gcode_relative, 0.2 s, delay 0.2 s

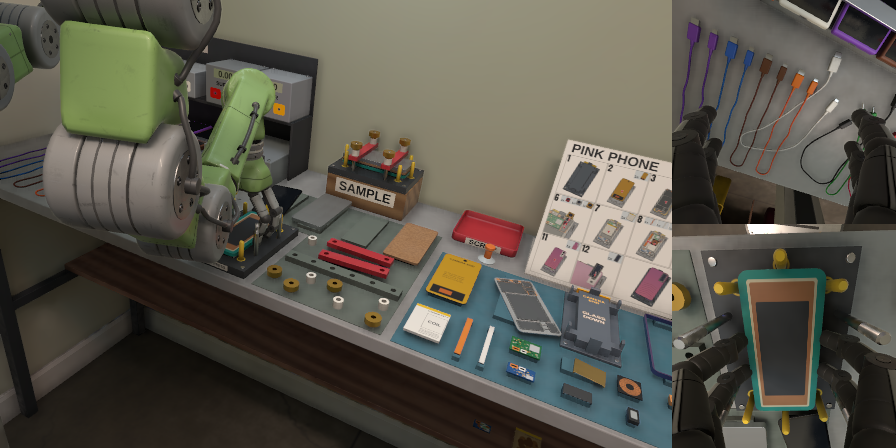R 429 -14 33, 0 0 -100, -12 99 0, 67, tips 18 -42 147, 18 42 147, -18 41 147, -18 -42 146. L 496 480 145, 0 0 -100, 50 -87 0, 126, tips 18 74 147, 18 -74 147, -18 -74 147, -18 74 147. Base. Camera -201 -565 498, 77 43 -46, 54 -84 11

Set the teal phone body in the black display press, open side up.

T1 G91 G1 X0.6 Y-0.2 Z0.5 A0.0 B0.0 C0.0 S69.5
T1 M100 (thumb) 0.0 -13.5 1.1
T1 M100 (index) 0.0 19.3 2.2
T1 M100 (middle) 0.0 19.3 2.1
T1 M100 (ring) 0.0 -18.4 1.9
